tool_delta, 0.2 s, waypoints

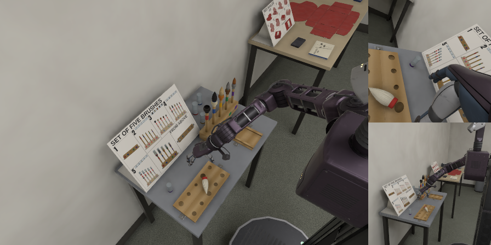R 12 936 543, 1 100 0, -100 0 -5, 81, tips 12 -10 103, 20 88 105, 5 90 106, -8 34 55, -18 33 50. Base. Camera 1058, -5 77 63, 100 7 0

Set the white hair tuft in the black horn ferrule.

R499499500t500500500i500501499m500500500r500500500l501500500 B495553462
